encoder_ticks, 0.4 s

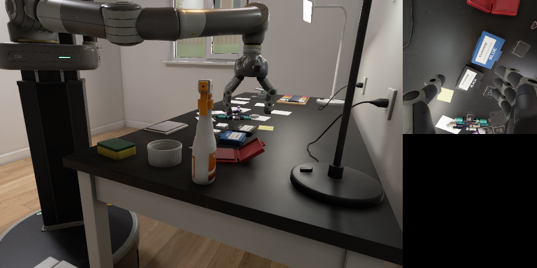R joints -39 100 103 59 -145 119 167, 328 666 105, 0 0 -100, -36 -93 0, 110, tips 0 -67 176, 30 65 178, 0 65 178, -30 66 178. Torso joints 768. Camera 1090 234 262, -91 31 -29, 32 95 2
1600,3181,3224,2716,393,3400,3950,110,0,-67,176,30,65,178,0,65,178,-30,66,178,768

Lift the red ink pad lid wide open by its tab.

done
